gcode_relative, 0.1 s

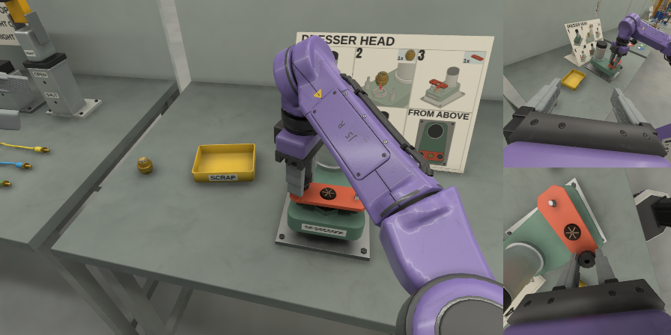R 481 -361 988, 0 0 -100, -91 43 0, 31. L 427 70 1171, 48 -79 -38, -87 -50 -5, 94. Base. Camera 71 -366 1391, 73 16 -67, 16 -98 -7

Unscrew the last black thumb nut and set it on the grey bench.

T1 G91 G1 X0.0 Y0.0 Z0.0 A0.0 B0.0 C13.0 S25.0
